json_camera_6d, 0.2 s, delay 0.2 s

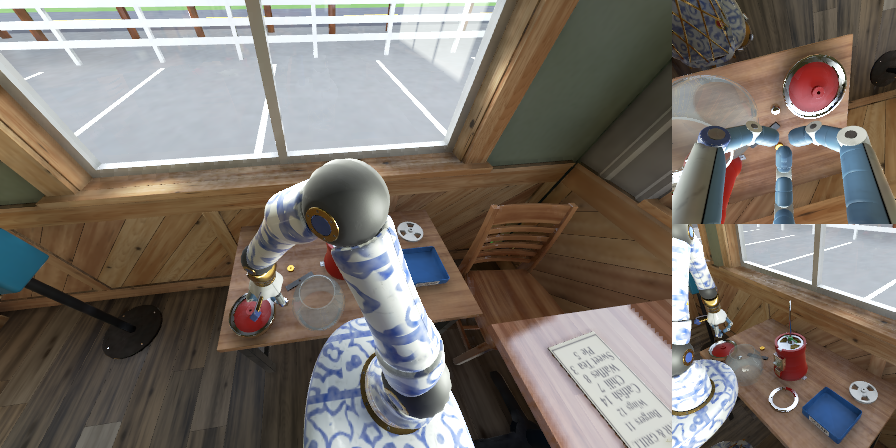R -206 224 700, -13 59 80, -81 -53 26, 13, tips 0 -15 133, 12 7 133, -12 7 132. Base. Head -7 49. Camera 882, 0 -66 -75
{"arm": {"position": [-0.206, 0.224, 0.700], "rotation": [-0.578, 0.606, -0.547, -0.805, -0.533, 0.260], "gripper": 0.013, "thumb": [0.000, -0.015, 0.133], "index": [0.012, 0.007, 0.133], "middle": [-0.012, 0.007, 0.132]}, "base": [0.000, 0.000, 0.000], "head": [-0.121, 0.849]}

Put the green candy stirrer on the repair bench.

{"arm": {"position": [-0.121, 0.174, 0.699], "rotation": [-0.735, 0.504, -0.454, -0.650, -0.715, 0.257], "gripper": 0.013, "thumb": [0.000, -0.014, 0.133], "index": [0.012, 0.007, 0.133], "middle": [-0.012, 0.007, 0.133]}, "base": [0.000, 0.000, 0.000], "head": [-0.122, 0.849]}
